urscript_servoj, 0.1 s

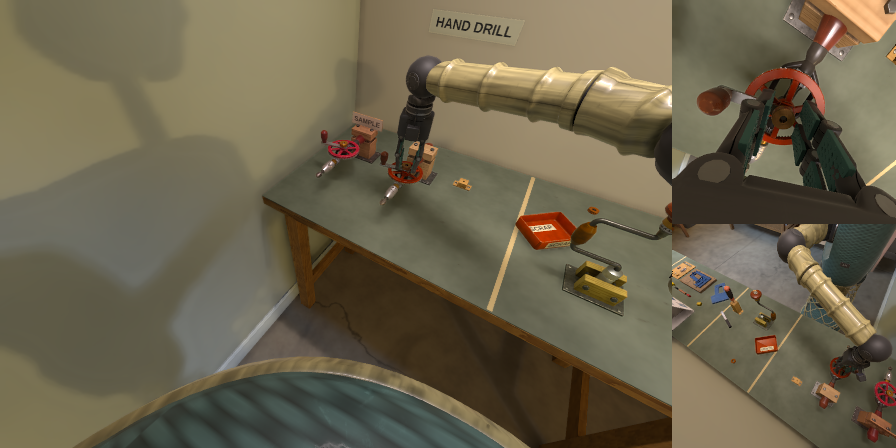R joints 105 4 72 71 -70 -80 -125, 830 178 909, 1 0 -100, 13 -99 0, 33. Torso joints 540. Base. Camera 121 37 1388, 60 32 -73, 47 -88 0
servoj([1.8388, 0.0717, 1.2521, 1.2307, -1.2213, -1.3909, -2.1883])
rq_move(181)
set_torso([0.540])
set_base([0.000, 0.000, 0.0000])

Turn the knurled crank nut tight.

servoj([1.8375, 0.0712, 1.2544, 1.2296, -1.2216, -1.3923, -2.2605])
rq_move(217)
set_base([0.000, 0.000, 0.0001])
